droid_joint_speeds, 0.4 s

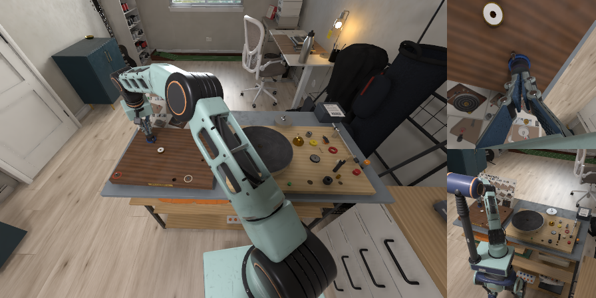R joints -24 56 22 55 -24 59 19, 637 398 112, 23 11 -97, -43 90 0, 3. Torso joints 355. Base. Camera -2 124 640, 66 -9 -74, -14 -99 0

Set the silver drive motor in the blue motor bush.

[0.00, 0.02, -0.01, 0.03, -0.01, -0.05, 0.01, 1.00, 0.000, 0.000, 0.000, 0.000]
